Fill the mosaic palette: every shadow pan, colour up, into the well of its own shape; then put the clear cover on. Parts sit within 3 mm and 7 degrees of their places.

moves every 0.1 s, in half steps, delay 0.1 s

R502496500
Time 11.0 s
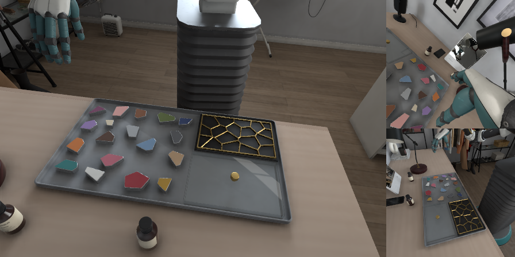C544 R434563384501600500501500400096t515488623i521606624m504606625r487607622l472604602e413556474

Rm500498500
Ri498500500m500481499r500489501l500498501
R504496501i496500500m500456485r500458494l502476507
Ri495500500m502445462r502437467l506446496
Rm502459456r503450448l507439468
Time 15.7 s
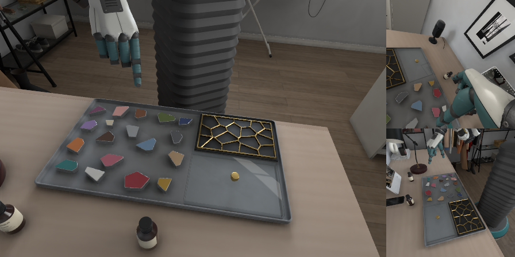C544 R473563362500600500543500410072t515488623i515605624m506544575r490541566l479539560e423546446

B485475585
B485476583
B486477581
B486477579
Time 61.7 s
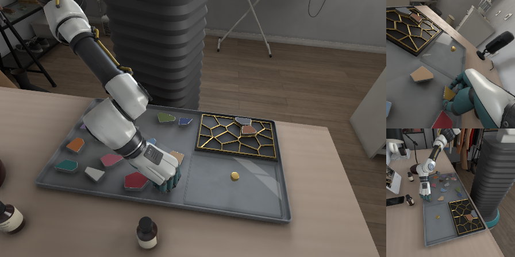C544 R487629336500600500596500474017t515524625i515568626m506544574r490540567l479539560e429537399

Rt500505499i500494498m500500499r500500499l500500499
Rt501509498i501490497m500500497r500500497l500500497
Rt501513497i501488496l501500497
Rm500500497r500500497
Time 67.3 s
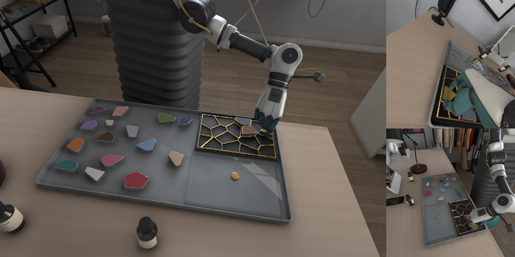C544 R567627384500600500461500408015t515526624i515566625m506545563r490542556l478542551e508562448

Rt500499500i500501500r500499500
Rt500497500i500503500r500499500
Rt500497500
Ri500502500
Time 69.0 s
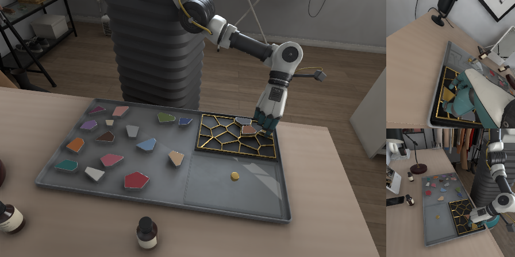C544 R567625384500600500462500408021t514522624i515572626m507544574r490540566l479540559e508562448

R472470495500504500500
R450470486500508500500i500509500
R431472479500514500500
R412480474500518502500
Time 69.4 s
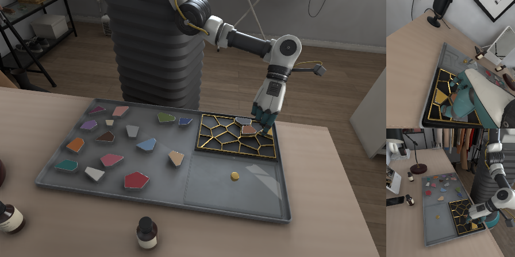C544 R562620383501600500459500409037t514511624i515583626m507544574r490540566l478539559e504565448

R399486469500522502500
R391490465500524500500
R389494464500526500500
R391494467500528500500
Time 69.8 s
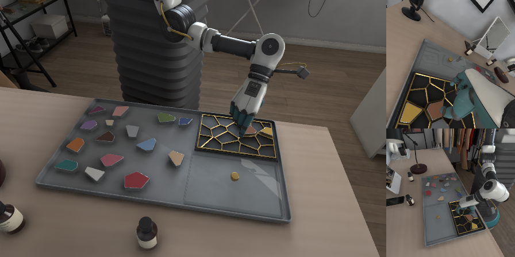C544 R544618376500600500447500415039t514510624i515583626m507544574r490540566l478539559e491570445

R389496466500530502500
R387496466500532502500
R387496464500534502500
R389496464500534500500
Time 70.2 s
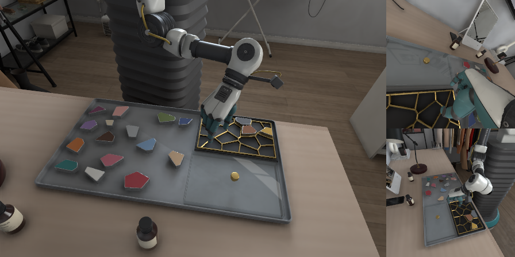C544 R522617369500600500431500427039t514510624i515583626m507544574r490540566l478539559e475573438

R389496464500536500500
R389496466500538500500
R391496465500540502500
R391496465500540502500
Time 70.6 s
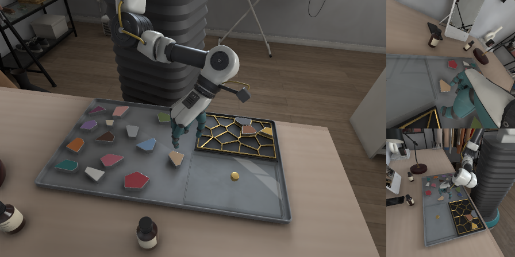C544 R500617362501600500416500446039t514510624i515583626m507544574r490540566l478539559e458570427

R391494465500542500500
R391494465500544500500
R391496465500546500500
R391496465502548500500
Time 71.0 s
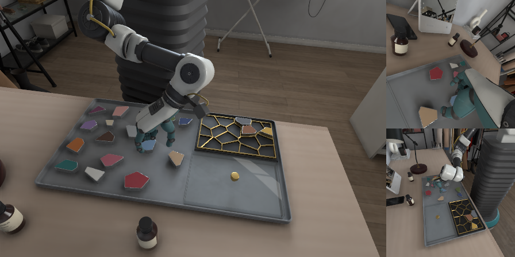C544 R478617355500600499404500472039t514510624i515583626m507544574r490540566l478539559e442560415

R391496465502550500500
R397498468500548500500
R406504471500546500500
R421514477500540500500
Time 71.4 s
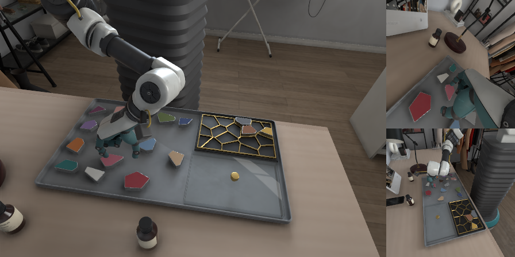C544 R457617348500600500400500505039t514510624i515583626m507544574r490540566l478539559e430545404

R441524481500530500500
R458528488500522500500
R475524494500514500500
R486514499500508500500
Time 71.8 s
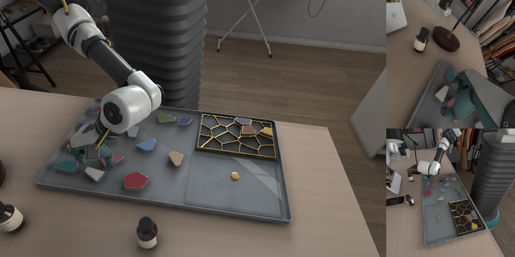C544 R444622343500600500404500527039t514510624i515583626m507544574r490540566l478539559e430542402

hold
hold
R501496502
hold
R501498502
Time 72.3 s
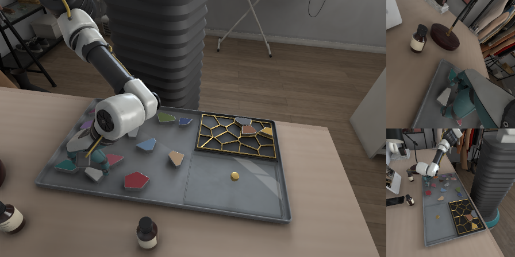C544 R442624343500600500405500530039t514510624i515583626m507544574r490540566l478539559e432544402

R500506502
R500516502501500502500
R500520502
R501518504
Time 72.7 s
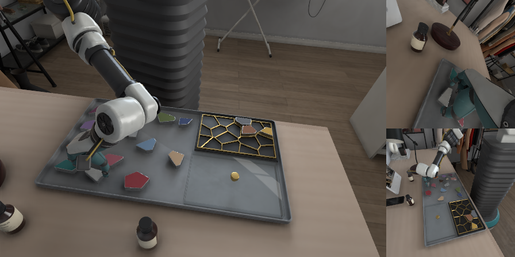C544 R442627343500600501405500530039t514510624i515583626m507544574r490540566l478539559e434546403

R501510504
hold
hold
R500496502
Rt500506500i500495500
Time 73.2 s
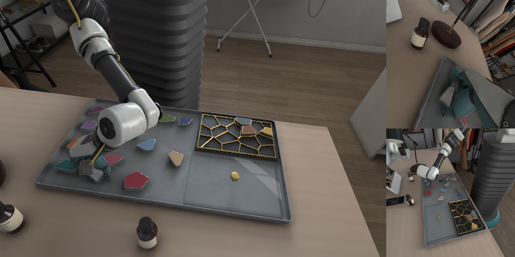C544 R442629343499600501405499530039t514510624i515583626m507544574r490540566l478539559e437549404

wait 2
R501496502t500504500i500495500
Ri500495500
Rt501501500i501498500
Rt501506499i501494499m500500499r500500498l501500499
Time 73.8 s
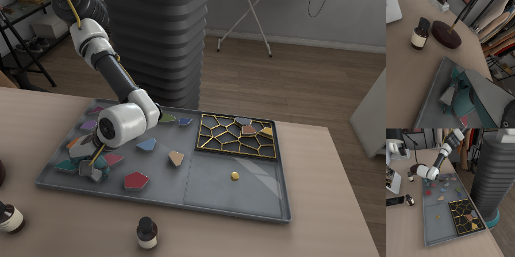C544 R442629343499600501405499530031t515515624i515578626m507544574r490540566l478539559e437549404

Rt501510499i501490499m500500497r500500497l501500497
Rt501511498i501489498
Rt501513498i501488498m500500497r500500497l501500497
Ri501488498m500500497r500500497
Rm500500497l501501498
Rm500500497r500500497l500500498
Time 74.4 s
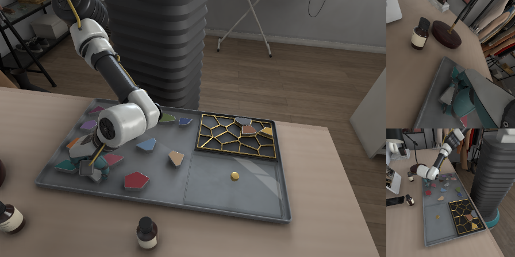C544 R442630343499600501405499530029t515516624i515577625m507544570r490540562l479539555e437549404

hold
Rm500500497r500501497l500500498
R501494502
R503494503m500500497r500501498l500501499
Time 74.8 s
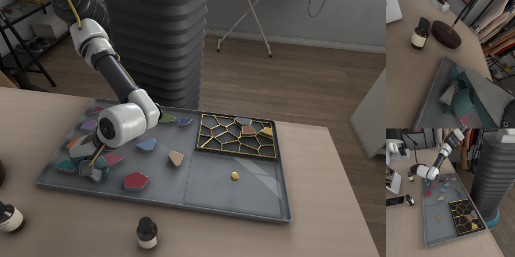C544 R442629343499600501405499530029t515516624i515577625m507544566r490540558l479539553e437549404

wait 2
Rm500501499r499501499l500501499
hold
R500494502
R501490502r500502499l500501499
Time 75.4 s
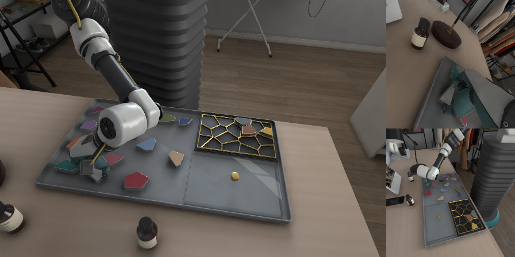C544 R442629343499600501405499530029t515516624i515577625m507545563r490541557l478541551e437549404

R501482502
R501474502
R501466502500498500500
R511460505500490500500
